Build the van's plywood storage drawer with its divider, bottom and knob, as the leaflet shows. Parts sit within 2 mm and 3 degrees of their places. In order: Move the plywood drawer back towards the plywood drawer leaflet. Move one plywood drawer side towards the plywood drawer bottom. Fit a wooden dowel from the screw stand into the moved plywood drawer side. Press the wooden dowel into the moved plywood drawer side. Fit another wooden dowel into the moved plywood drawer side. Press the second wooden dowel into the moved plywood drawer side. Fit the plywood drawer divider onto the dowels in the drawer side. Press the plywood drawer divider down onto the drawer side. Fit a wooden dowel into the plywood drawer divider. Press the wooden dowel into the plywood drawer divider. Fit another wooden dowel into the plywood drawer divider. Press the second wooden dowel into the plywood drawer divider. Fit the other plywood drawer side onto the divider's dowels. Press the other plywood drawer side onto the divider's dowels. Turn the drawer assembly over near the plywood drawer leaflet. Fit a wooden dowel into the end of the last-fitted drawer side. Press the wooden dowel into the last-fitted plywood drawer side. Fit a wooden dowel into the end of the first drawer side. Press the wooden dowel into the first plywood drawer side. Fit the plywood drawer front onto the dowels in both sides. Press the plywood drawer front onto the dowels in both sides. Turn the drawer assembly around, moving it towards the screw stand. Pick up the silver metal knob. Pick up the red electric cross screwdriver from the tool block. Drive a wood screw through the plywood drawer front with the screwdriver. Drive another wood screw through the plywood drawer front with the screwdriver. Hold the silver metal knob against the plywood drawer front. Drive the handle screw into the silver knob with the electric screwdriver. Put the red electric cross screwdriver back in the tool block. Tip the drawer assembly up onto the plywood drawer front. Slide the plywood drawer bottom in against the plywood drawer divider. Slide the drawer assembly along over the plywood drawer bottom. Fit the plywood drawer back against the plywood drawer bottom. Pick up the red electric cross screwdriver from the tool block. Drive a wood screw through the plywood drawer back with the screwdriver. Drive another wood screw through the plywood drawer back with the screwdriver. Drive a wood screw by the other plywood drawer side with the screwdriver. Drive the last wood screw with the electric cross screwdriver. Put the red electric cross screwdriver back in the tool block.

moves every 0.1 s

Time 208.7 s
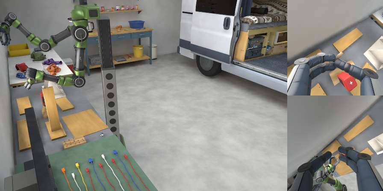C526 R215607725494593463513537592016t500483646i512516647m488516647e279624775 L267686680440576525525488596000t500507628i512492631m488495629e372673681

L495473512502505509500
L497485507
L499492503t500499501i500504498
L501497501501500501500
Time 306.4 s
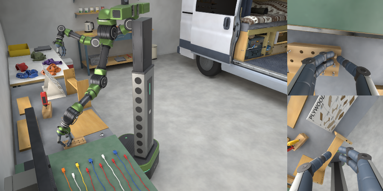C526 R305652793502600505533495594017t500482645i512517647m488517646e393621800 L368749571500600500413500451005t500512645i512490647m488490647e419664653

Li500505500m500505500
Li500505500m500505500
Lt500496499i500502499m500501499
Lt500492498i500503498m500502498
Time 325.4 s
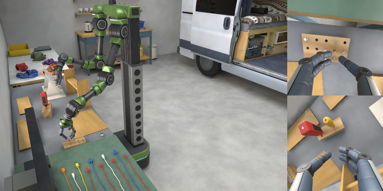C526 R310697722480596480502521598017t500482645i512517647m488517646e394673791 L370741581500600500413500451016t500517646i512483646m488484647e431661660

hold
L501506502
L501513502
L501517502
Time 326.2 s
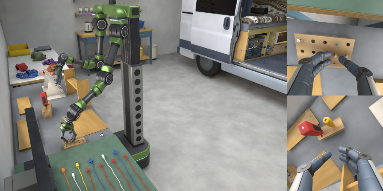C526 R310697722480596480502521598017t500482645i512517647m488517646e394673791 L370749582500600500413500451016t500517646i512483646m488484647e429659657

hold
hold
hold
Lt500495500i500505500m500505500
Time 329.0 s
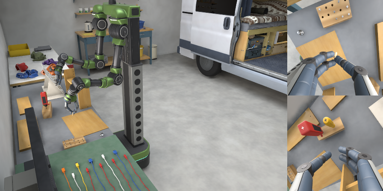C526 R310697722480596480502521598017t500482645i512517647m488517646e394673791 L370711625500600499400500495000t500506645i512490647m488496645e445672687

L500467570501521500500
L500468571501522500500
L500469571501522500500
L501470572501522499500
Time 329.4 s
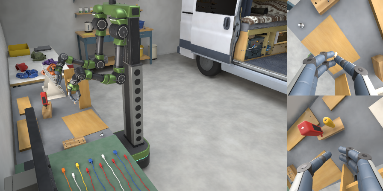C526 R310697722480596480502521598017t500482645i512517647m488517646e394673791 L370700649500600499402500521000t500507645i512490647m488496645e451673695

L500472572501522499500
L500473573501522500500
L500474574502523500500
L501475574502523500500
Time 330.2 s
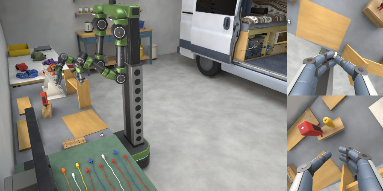C526 R310697722480596480502521598017t500482645i512517647m488517646e394673791 L370683701500600499427501568000t500507645i512490647m488496645e455674699

L500486576501523500500
L500490572502522500500t500495498i500510495
L501495565502519500500
L501501550502515500500
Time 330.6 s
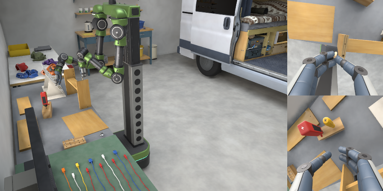C526 R310697723480596480502521598017t500482645i512517647m488517646e394673791 L370680725500600499446501584000t500507645i512490646m488496645e450673700

L501507532501509500500
L500509516501505500500
hold
L501503502
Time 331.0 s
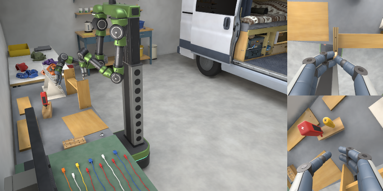C526 R310697723480596480502521598017t500482645i512517647m488517646e394673791 L370683730500600500452500588000t500507645i512490646m488496645e449673701

hold
hold
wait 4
L501500499
hold
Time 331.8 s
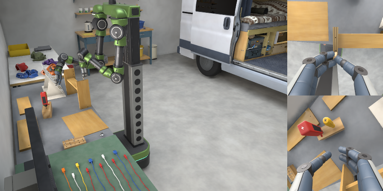C526 R310697723480596480502521598017t500482645i512517647m488517646e394673791 L370683730500600500452500588000t500507645i512490646m488496645e450673701

hold
hold
L501501502494500499500
L501503503489500498500
L500504503488500498500
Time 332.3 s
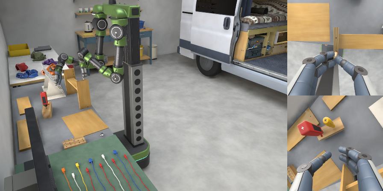C526 R310697722480596480502521598017t500482645i512517647m488517646e394673791 L370683730501600495452505587000t500507645i512490646m488496645e448673702

L500504502492500499500
L501504501
L502504500498500500500
L502503500
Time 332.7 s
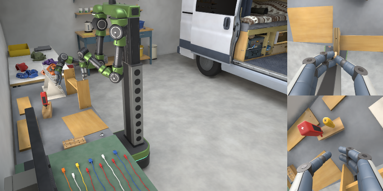C526 R310697723480596480502521598017t500482645i512517647m488517646e394673791 L369685731502599487452512587000t500507645i512490646m488496645e447673703

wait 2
Lt500496499i500508497m500501500
Lt500498500i500506498m500499501
Li500505499m500498501
Lt500497499i500505498m500499500
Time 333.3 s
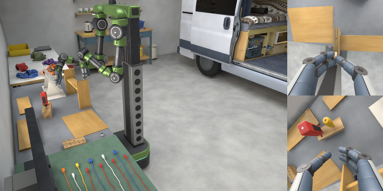C526 R310697723480596480502521598017t500482645i512517647m488517646e394673791 L369685731502599487452513587000t500508646i512491646m488495645e447673703

Lt500496498i500506497
Lt500495498i500507497m500501499
Lt500496499i500506498
L501501500t500498499i500505498m500499500
L501502500
L501504500t500497499i500506498m500500501
Lt500496499m500501500
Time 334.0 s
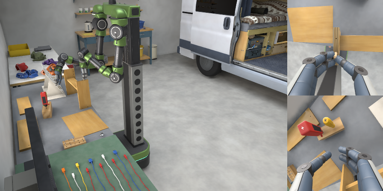C526 R310697723480596480502521598017t500482645i512517647m488517646e394673791 L369686731502599487452513587000t500508645i512490646m488495645e447673703

Lt500495498i500507497m500502499
Lt500494498i500508497m500502499
L501501500t500494497i500509496m500503499
hold
Lt500496498i500507497m500501499
Lt500499500i500502500m500500499
Lt500501500i500499500m500498500
Lt500502500i500498500m500497500
Lt500503500i500497500m500496501
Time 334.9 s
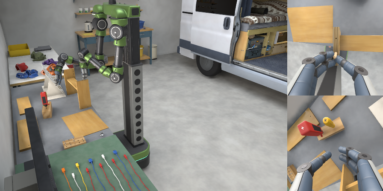C526 R310697723480596480502521598017t500482645i512517647m488517646e394673791 L369686731502599487452513587000t500508645i512489647m488495644e448673702

Lt500504500i500496500m500495501
Lt500510500i500493500m500491501
Lt500508500i500496500m500492501
Lm500493501
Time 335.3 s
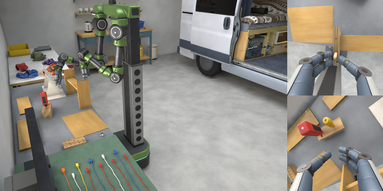C526 R310697723480596480502521598017t500482645i512517647m488517646e394673791 L369687731502599487452513587014t500516645i512483647m488487645e448673702

hold
L501498500
L501493498502500500500
L502487495504500501500
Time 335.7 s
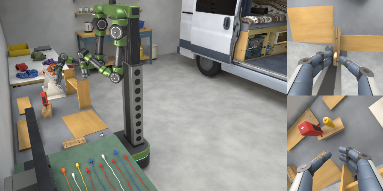C526 R310697723480596480502521598017t500482645i512517647m488517646e394673791 L369686731502599487452512587018t500518645i512483647m488484646e448673702

L503485489508500502500
L504487484511500502500
L504495486509500502500
L503503491505500501500
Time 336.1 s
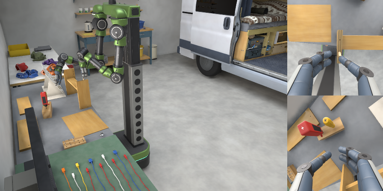C526 R310697723480596480502521598017t500482645i512517647m488517646e394673791 L370682727500600498452502588018t500518645i512483647m488484646e450673701

L502508497
L501510499
L501512500
L501514499
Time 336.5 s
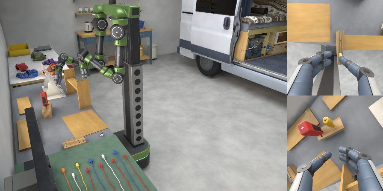C526 R310697723480596480502521598017t500482645i512517647m488517646e394673791 L370683726499600500452500588017t500518645i512483647m488484646e452673700

L501516499t500500501
L502517498t500501502
L502519498499500499500t500502503
L502521497
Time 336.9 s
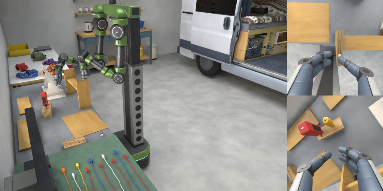C526 R310697723480596480502521598017t500482645i512517647m488517646e393673791 L370685727498600501452498588015t500515643i512483647m488484646e453673700

L502523497t500504504
L503523496t500506504
L503522496t500507505
L503521496t500508505
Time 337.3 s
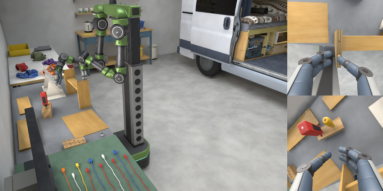C526 R310697723480596480502521598017t500482645i512517647m488517646e394673791 L370687727497600502452497588013t500513643i512483647m488484646e454673700

Lt500509506
Lt500511506
Lt500512506
Lt500513507
Lt500514507
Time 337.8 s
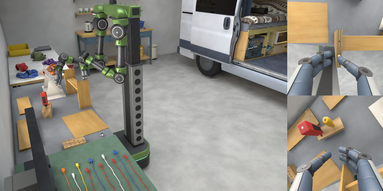C526 R310697723480596480502521598017t500482645i512517647m488517646e394673791 L370687727496600503452496588013t500514644i512483647m488484646e455674700

Lt500514507
Lt500515506
R499499497500499500500t500495500i500505500m500505500 L502520496t500519506i500496500m500495501
R496495487501495498500t500487500i500513500m500513500 L502510497t500530504i500488500m500487500
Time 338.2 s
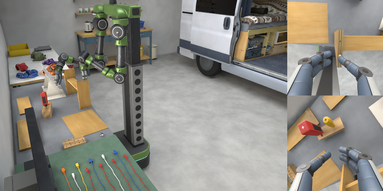C526 R310697722480596480501521598022t500480645i512519647m488519646e393673791 L370687726497600503452496588018t500517645i512481647m488481647e455674700

R493490475501490496500t500480500i500521500m500521500 L502498497t500542501i500480500m500480500
R488483460502484494500i500517500m500517500 L501485497497499497500t500544499i500483500m500483500
R486479452502480493500t500490500 L500472494498497499500t500520498
R488479455501482494500 L502476476500491503500t500492499
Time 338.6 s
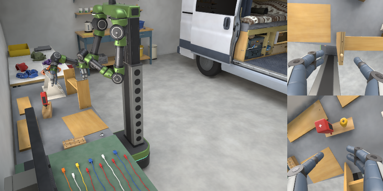C526 R307693710489597480487519597057t500462645i512536647m488536646e380670782 L370683725499600501451499587076t500557646i512464647m488464647e451674700

R493483465501486495500 L504493456501484506500t500483500
R499489480500491498500 L507514439502479509500t500486500
R501494491500496499500 L507527432502476510500
L506537431502476510500
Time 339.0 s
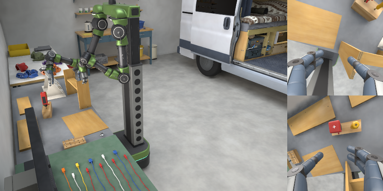C526 R305688701496598479475519595060t500461646i512538647m488538646e371665775 L371686703489599502431490571061t500540646i512463647m488462647e463674700

L505543434501476510500
L504547440501478509500
L503547448500481508500
L503539460500485506500
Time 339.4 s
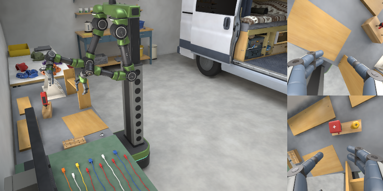C526 R305688701496598479475519595060t500461646i512538647m488538646e371665775 L372702683478598500416481551060t500540646i512463647m488462647e475672707

L503529472500490504500
L502518485500494503500
L501509493
hold
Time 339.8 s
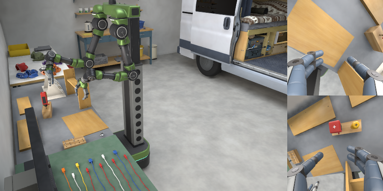C526 R305688701496598479475519595060t500461646i512538647m488538646e371665775 L372708677475597499413478545060t500540646i512463647m488462647e476671710

hold
hold
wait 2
B506499500
B515496500
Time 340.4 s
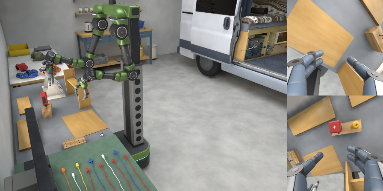C526 R305688701496598479475519595060t500461646i512538647m488538646e370665774 L372708677475597499413478545060t500540646i512463647m488462647e476671710

R499501500 B526492500
B536490501
B545488501
B550486500
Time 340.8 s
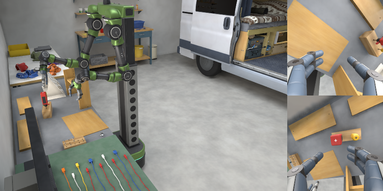C526 R290688697496598479475519595060t500461646i512538647m488538646e355665771 L357708673475597499413478545060t500540646i512463647m488462647e461671706

B552485500
B552486501
B550487501
B546488500
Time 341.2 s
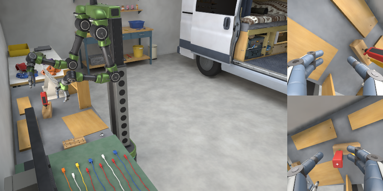C526 R266688691496598479475519595060t500461646i512538647m488538646e332665765 L333708668476597499413479545060t500540646i512463647m488462647e438671701

B540489500
B532491500
B522494500
B511497500
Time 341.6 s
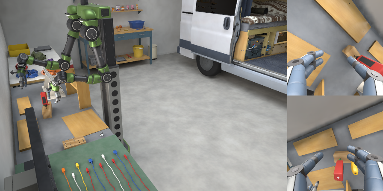C526 R251689688496598479475519595060t500461646i512538647m488538646e318665762 L318708664476597499413479545060t500540646i512463647m488462647e424671698

hold
hold
hold
hold
